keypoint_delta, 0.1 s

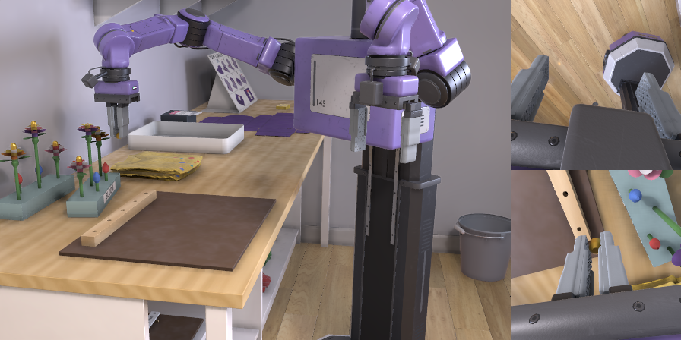R -327 293 1463, 0 100 -1, -95 0 33, 12. L 210 230 1003, 0 100 0, -64 0 77, 94. Base. Camera 484, 0 26 97, 100 0 0

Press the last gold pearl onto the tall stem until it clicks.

R457466532494500504504499500 L500500500 B500500500
